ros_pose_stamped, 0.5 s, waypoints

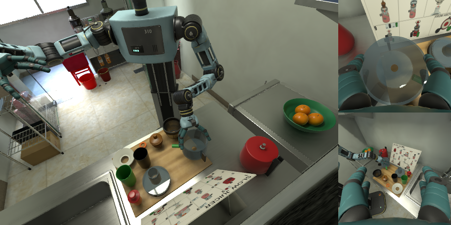R 526 -274 556, 17 88 -45, 97 -23 -10, 112, tips 19 -66 131, 19 66 131, -19 66 131, -19 -66 131. L 472 264 148, 56 26 -79, 42 -91 0, 112, tips 20 67 129, 19 -68 129, -19 -67 129, -19 67 130. Base. Camera 894 287 825, -65 -19 -73, -15 98 -12
right_pose: {position: {x: 0.5262, y: -0.2745, z: 0.5558}, orientation: {x: -0.684, y: -0.506, z: -0.385, w: 0.358}}
right_gripper: {position: 0.1117}
right_thumb: {thumb_x: 0.0186, thumb_y: -0.0658, thumb_z: 0.1312}
right_index: {index_x: 0.0186, index_y: 0.0657, index_z: 0.1312}
right_middle: {middle_x: -0.0186, middle_y: 0.0657, middle_z: 0.1312}
right_ring: {ring_x: -0.0186, ring_y: -0.0657, ring_z: 0.1312}
left_pose: {position: {x: 0.4722, y: 0.2637, z: 0.1477}, orientation: {x: -0.923, y: -0.205, z: -0.317, w: 0.070}}
left_gripper: {position: 0.1117}
left_thumb: {thumb_x: 0.0196, thumb_y: 0.0665, thumb_z: 0.1293}
left_index: {index_x: 0.0186, index_y: -0.0683, index_z: 0.1290}
left_middle: {middle_x: -0.0186, middle_y: -0.0670, middle_z: 0.1293}
left_ring: {ring_x: -0.0186, ring_y: 0.0665, ring_z: 0.1296}
base: {forward: 0.0000, left: 0.0000, turn_left: 0.000}

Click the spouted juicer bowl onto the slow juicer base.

right_pose: {position: {x: 0.5264, y: -0.2731, z: 0.5558}, orientation: {x: -0.684, y: -0.506, z: -0.385, w: 0.357}}
left_pose: {position: {x: 0.4738, y: 0.4556, z: 0.2445}, orientation: {x: -0.927, y: -0.189, z: -0.318, w: 0.069}}
left_gripper: {position: 0.1042}
left_thumb: {thumb_x: 0.0190, thumb_y: 0.0311, thumb_z: 0.1342}
left_index: {index_x: 0.0186, index_y: -0.0129, index_z: 0.1315}
left_middle: {middle_x: -0.0186, middle_y: -0.0140, middle_z: 0.1318}
left_ring: {ring_x: -0.0186, ring_y: 0.0139, ring_z: 0.1320}
base: {forward: -0.0002, left: -0.0001, turn_left: 0.000}
